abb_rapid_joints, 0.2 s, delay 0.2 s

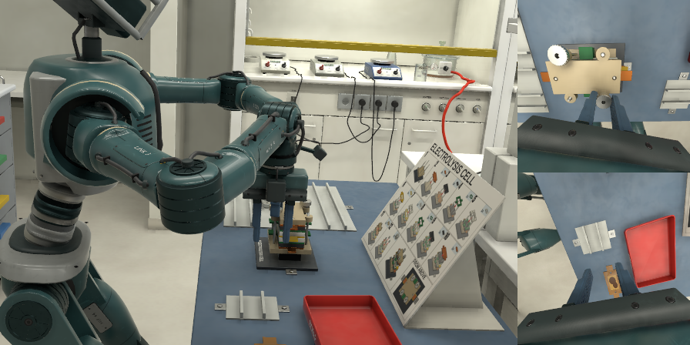R joints 83 66 -74 127 94 -99 -22, 356 -258 171, 0 0 -100, 99 -13 0, 42. L joints 88 16 -89 97 -92 91 -120, 419 5 123, 0 1 -100, -36 -93 0, 25. Torso joints 386. Base. Camera 128 -1343 619, 17 94 -29, 99 -16 5
T_ROB_R: MoveAbsJ [82.7,66.3,-73.9,126.5,93.6,-99.4,-22.2], vmax, fine, tool0;
T_ROB_R: g_MoveTo 41.7;
T_ROB_L: MoveAbsJ [87.6,16.3,-89.0,97.3,-92.0,90.9,-120.4], vmax, fine, tool0;
T_ROB_L: g_MoveTo 24.7;
Set_torso [386.4];
Set_base [0.0,0.0,0.0];

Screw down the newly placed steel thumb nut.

T_ROB_R: MoveAbsJ [82.6,66.3,-74.0,126.5,93.4,-99.2,-22.3], vmax, fine, tool0;
T_ROB_L: MoveAbsJ [88.4,16.1,-90.1,97.1,-91.5,90.0,-166.6], vmax, fine, tool0;
T_ROB_L: g_MoveTo 0.0;
Set_torso [387.3];
